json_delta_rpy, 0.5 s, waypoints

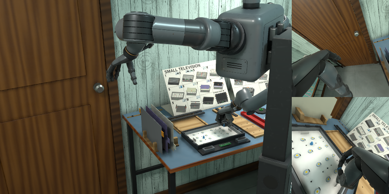R 274 -312 44, 0 0 -100, 99 -17 0, 0, tips 17 33 108, 24 53 109, 6 45 64, -13 42 57. L 529 199 437, 0 1 -100, -100 0 0, 96, tips 17 13 122, 29 -106 123, 6 -107 125, -18 -107 121. Base. Camera -432 1310 968, 56 -73 -39, -81 -59 -5

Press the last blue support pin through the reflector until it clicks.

{"right": {"position": {"x": 4.9, "y": 28.2, "z": -17.2}, "rotation": {"roll": -0.1, "pitch": 0.1, "yaw": -0.6}, "thumb": {"thumb_x": 1.6, "thumb_y": 6.5, "thumb_z": -2.7}, "index": {"index_x": 0.0, "index_y": -4.6, "index_z": -3.1}, "middle": {"middle_x": 0.0, "middle_y": -0.4, "middle_z": 0.0}, "ring": {"ring_x": 0.2, "ring_y": -0.8, "ring_z": 0.5}}, "left": {"position": {"x": 0.2, "y": 0.4, "z": -0.2}}, "base": {"forward": 0.1, "left": 0.0, "turn_left": 0.0}}
